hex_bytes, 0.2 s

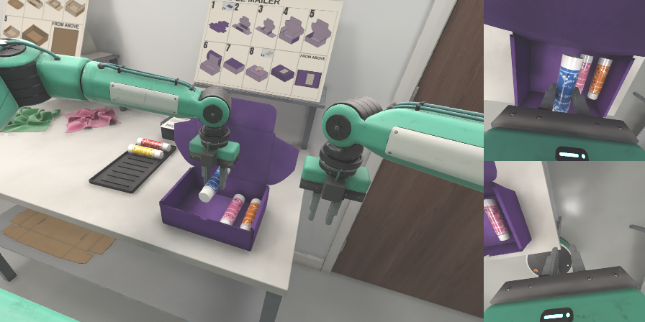R 186 357 355, 1 100 0, 95 -1 -30, 24. L -43 404 501, 1 100 1, 95 -1 -32, 33. Base. Camera 521, 4 55 83, 100 -7 0

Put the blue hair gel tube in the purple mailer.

800800800800800800C917FE7FF8B2800800800C8F800800800
